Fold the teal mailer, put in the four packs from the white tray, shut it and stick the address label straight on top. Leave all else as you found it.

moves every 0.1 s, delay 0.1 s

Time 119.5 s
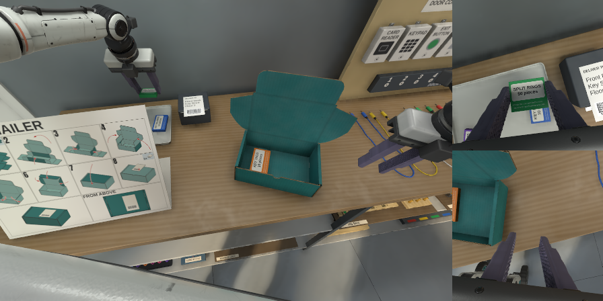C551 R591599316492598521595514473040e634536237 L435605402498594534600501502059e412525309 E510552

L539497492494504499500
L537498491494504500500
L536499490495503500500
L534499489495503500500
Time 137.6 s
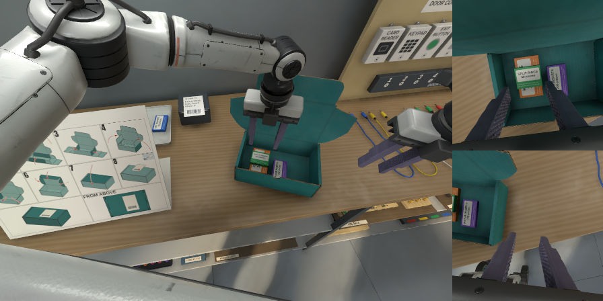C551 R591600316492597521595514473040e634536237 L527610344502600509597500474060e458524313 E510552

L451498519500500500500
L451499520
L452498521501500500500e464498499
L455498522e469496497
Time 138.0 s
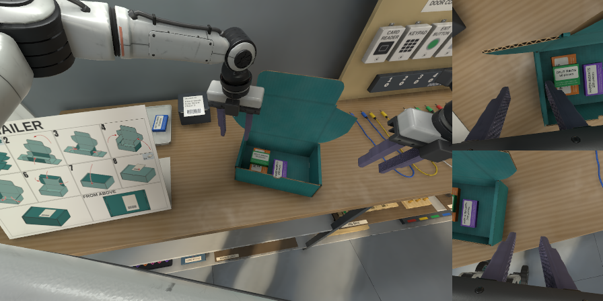C551 R591599316492597521595514473040e634536237 L506609353503600509597500474060e439522314 E510552

L459497522
L463496525500498501500
L466496529500496501500
L469495533500495500500
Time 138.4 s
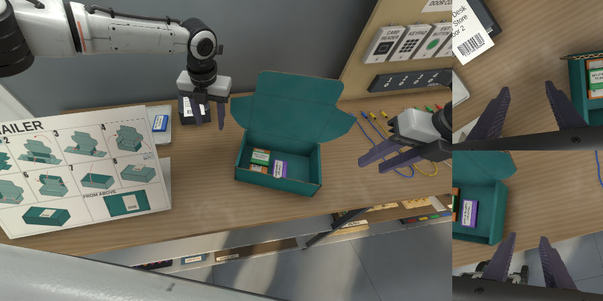C551 R591599316492597521595514473040e634536237 L488608363503599510597500475060e428522313 E510552

L470494535500495500500
L471493535501495501500
L471494532501495501500e509503503
L471496526501495500500e504501501
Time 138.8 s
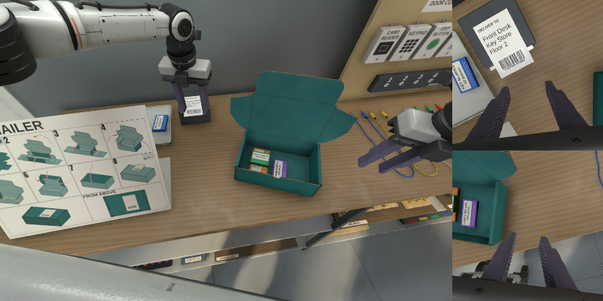C551 R591599316492597521595514473040e634536237 L475605378502600510598500482060e427525314 E510552

L468497519501495500500
L462501511500494500500
L456505505500494500500
L451509502501494501500
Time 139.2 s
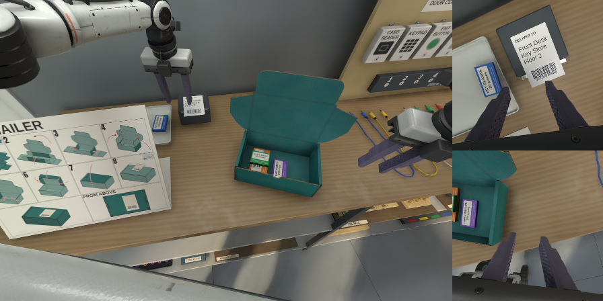C551 R591599316492597521595514473040e634536237 L461604386501600510600500490060e426526313 E510552

L452513501501493501500
L461517500500493500500
L473522500500494500500e491508498
L486531500
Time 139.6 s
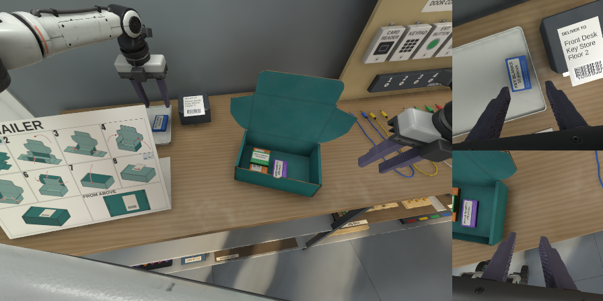C551 R591599316492597521595514473040e634536237 L441610387500599510600500500060e415529311 E510552

L495538500
L500527501
hold
hold
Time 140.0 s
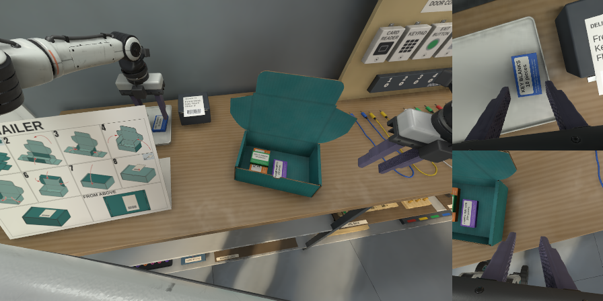C551 R591600316492597521595514473040e634536237 L437623387499599510600500503060e416536311 E510552

L500499499
hold
L500500500
L500500500
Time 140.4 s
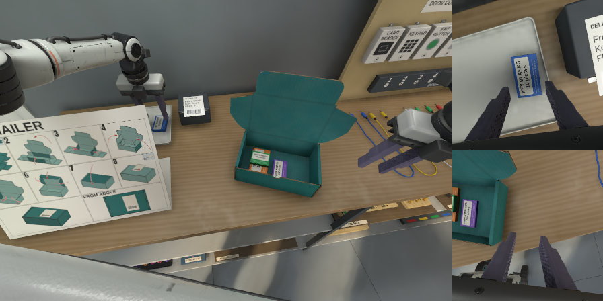C551 R591600316492597521595514473040e634536237 L437623387499599511600500503060e416536311 E510552

L499505497500499500500
L498510494
L498513494
L499514496
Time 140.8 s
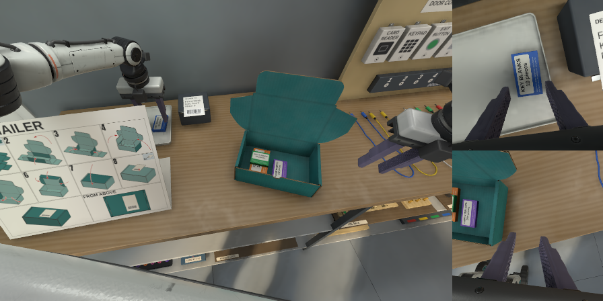C551 R591600316492597521595514473040e634536237 L437626386499599511600500504060e415536311 E510552

L500515499
L500515501
L500513501
L500510501
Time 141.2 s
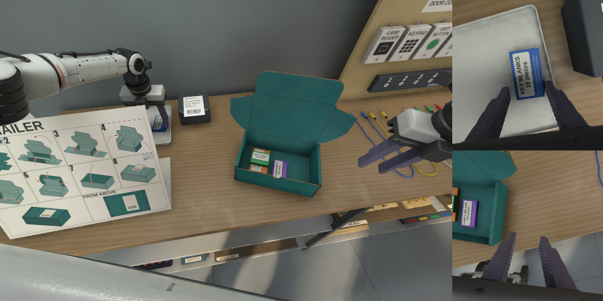C551 R591600316492597521595514473040e634536237 L437632385499599510600500504060e415540311 E510552

L500507501
L500505501
hold
L500501500
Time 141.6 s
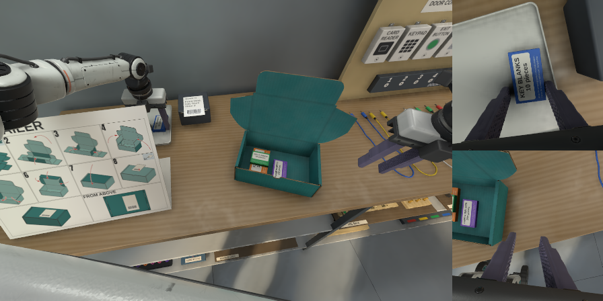C551 R591600316492597521595514473040e634536237 L437635386499599511600500504060e417542311 E510552

L500501500500500500460
L500500500500500500460
L500500500500500500460
hold
L500500500500500500490
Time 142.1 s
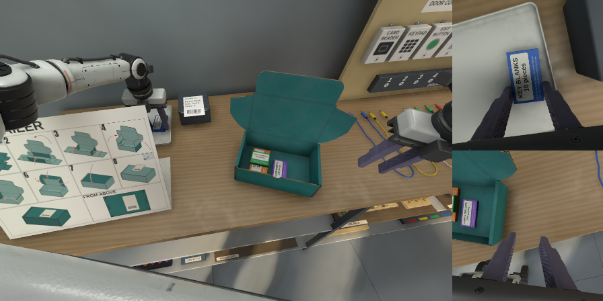C551 R591600316492597521595514473040e634536237 L437635386499599511600500504050e417542311 E510552

L500500500500500500490
L500499499500500500490
L500492499
L500483500e495487499
L500472500e494480500
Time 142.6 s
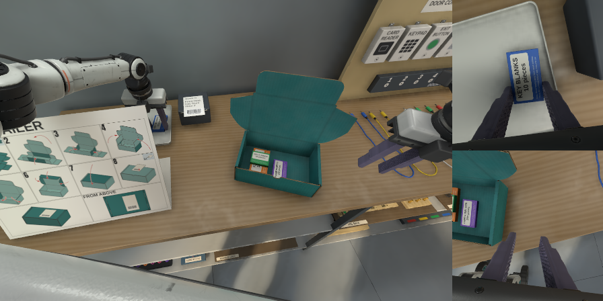C551 R591600316492597521595514473040e634536237 L437634385499599511600500504049e416542311 E510552

L500464500
L500454500
L500450499
L500467499
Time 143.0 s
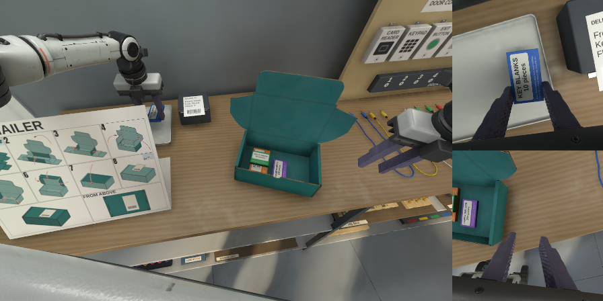C551 R591599316492597521595514473040e634536237 L437619385499599511600500504049e412532310 E510552

L501489500
hold
hold
L521494501500503500500
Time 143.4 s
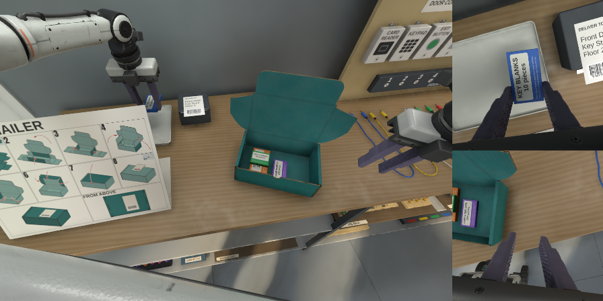C551 R591599316492597521595514473040e634536237 L437610385499599510600500504049e411528309 E510552

L541487503500506500500e523494508
L548486503500507500500e528492509
L543488502500506500500
L538491502501506500500
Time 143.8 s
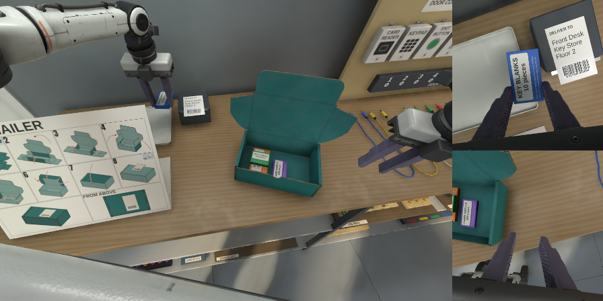C551 R591599316492598521595514473040e634536237 L450606386500599510600500497049e419526312 E510552

L535495500501506500500
L530498494500506500500
L526500488500505500500
L523502480500504499500e495492498
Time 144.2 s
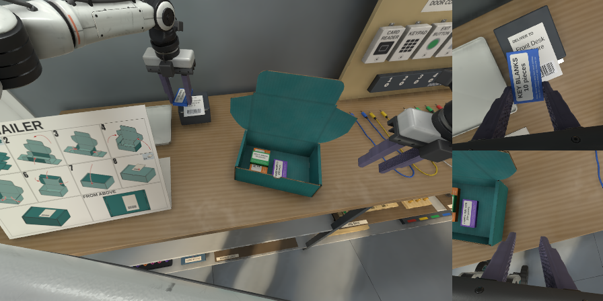C551 R591599316492597521595514473040e634536237 L466604385500599510599501488049e428526314 E510552

L522504471500504499500
L520505465500504499500
L520504461499504500500
L520505460499504500500
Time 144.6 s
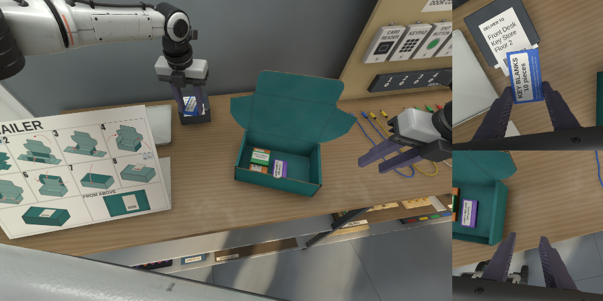C551 R591599316492597521595514473040e634536237 L475606374502599511598500482049e424522313 E510552

L521505460499504500500e496493498
L522505464499503500500e501493499
L525503468499503500500e507495501
L529503473e514497503
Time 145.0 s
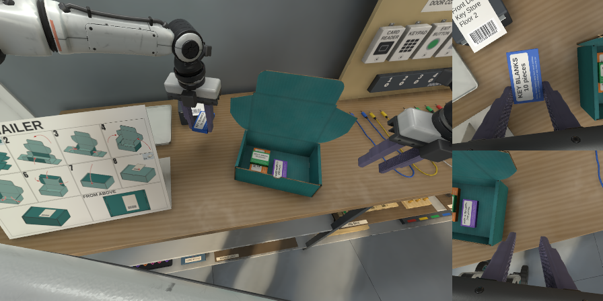C551 R591599316492597521595514473040e634536237 L484608357502599511597500476049e422520312 E510552

L534502477500501499500e520498504
L539502479e528499505
L543501480
L546501481
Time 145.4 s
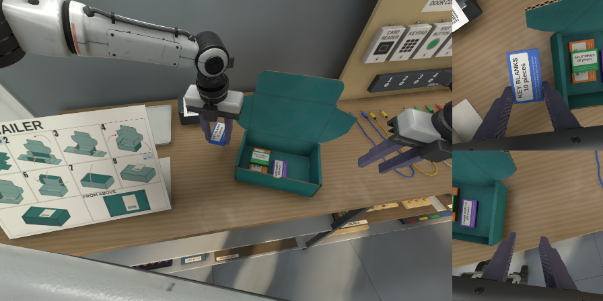C551 R591599316492598521595514473040e634536237 L499609346503599510597500474049e430518313 E510552

L547501482
L547500483e541501499
L546500484
L543501487
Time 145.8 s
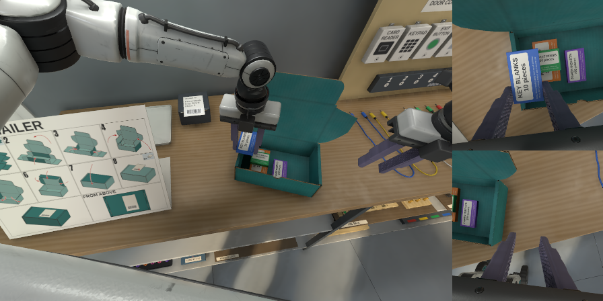C551 R591599316492598521595514473040e634536237 L519609337502599510597500474049e448520314 E510552

L540502488
L534502491
L528504492
L521510494e523506494
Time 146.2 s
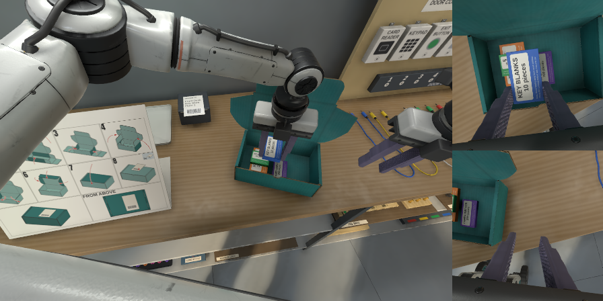C551 R591599316492597521595514473040e634536237 L536610332502599510597500474049e463523311 E510552

L517517496
L513525497
L509530498
L504532499
